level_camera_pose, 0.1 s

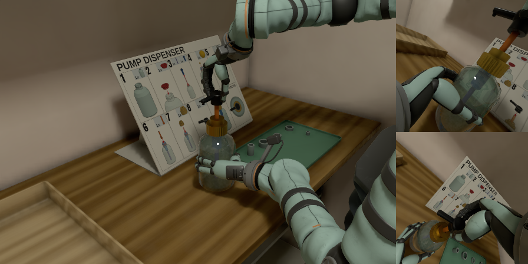R 36 274 730, 2 100 0, -59 1 81, 26, tips 13 17 105, 21 55 105, 5 56 106. L 35 434 716, -24 24 94, 97 0 25, 81, tips 13 13 102, 18 -82 106, 4 -82 106. Base. Camera 513, -1 45 89, 100 2 0
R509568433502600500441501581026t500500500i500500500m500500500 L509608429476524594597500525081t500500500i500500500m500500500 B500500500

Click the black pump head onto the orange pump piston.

R509569433502600500441501581011t501518496i499493498m500491497 L509609429476524594597500525068t499489502i499521501m500512499
